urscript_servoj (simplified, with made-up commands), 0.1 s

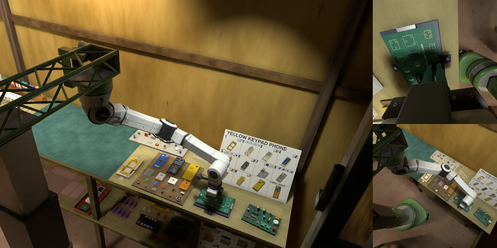R joints 32 58 85 62 -59 -79 -9, 511 -515 893, 0 0 -100, -100 -4 0, 11. Torso joints 591. Base. Camera -507 -770 2084, 76 32 -57, 43 -90 7
servoj([0.5626, 1.0078, 1.4861, 1.0898, -1.0274, -1.3826, -0.1524])
rq_move(225)
set_torso([0.591])
set_base([0.000, 0.000, 0.0000])

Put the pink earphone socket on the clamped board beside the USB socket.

servoj([0.5650, 1.0050, 1.4856, 1.0829, -1.0258, -1.3783, -0.1493])
rq_move(235)
set_base([0.000, 0.000, 0.0004])
